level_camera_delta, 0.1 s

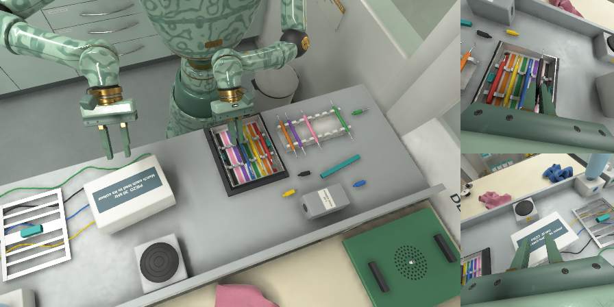R -225 682 320, 12 67 -73, -99 0 -17, 30. L 66 805 430, 18 73 -66, -94 -8 -34, 8. Base. Camera 1760, 5 90 43, 100 -6 0

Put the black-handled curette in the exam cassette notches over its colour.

R500500500500500500500 L476508490500500501492
